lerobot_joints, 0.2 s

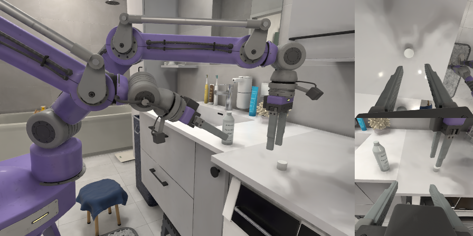R joints -50 21 118 17 28 -24, 391 389 110, 40 76 -51, 87 -49 -5, 68. L joints 30 40 86 4 84 136, 534 490 75, 0 0 -100, -24 -97 1, 46. Torso joints 288. Camera 614 -134 283, -54 81 -24, 83 56 1
{"right_j1.pos": -49.7, "right_j2.pos": 20.7, "right_j3.pos": 117.5, "right_j4.pos": 17.3, "right_j5.pos": 28.0, "right_j6.pos": -23.9, "right_grip.pos": 85, "left_j1.pos": 29.7, "left_j2.pos": 39.6, "left_j3.pos": 85.7, "left_j4.pos": 3.9, "left_j5.pos": 83.6, "left_j6.pos": 136.1, "left_grip.pos": 58, "t1.pos": 288.0}

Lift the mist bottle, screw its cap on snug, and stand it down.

{"right_j1.pos": -50.5, "right_j2.pos": 23.7, "right_j3.pos": 120.6, "right_j4.pos": 19.0, "right_j5.pos": 24.9, "right_j6.pos": -28.1, "right_grip.pos": 85, "left_j1.pos": 29.5, "left_j2.pos": 41.7, "left_j3.pos": 85.9, "left_j4.pos": 3.9, "left_j5.pos": 83.1, "left_j6.pos": 145.2, "left_grip.pos": 58, "t1.pos": 288.1}
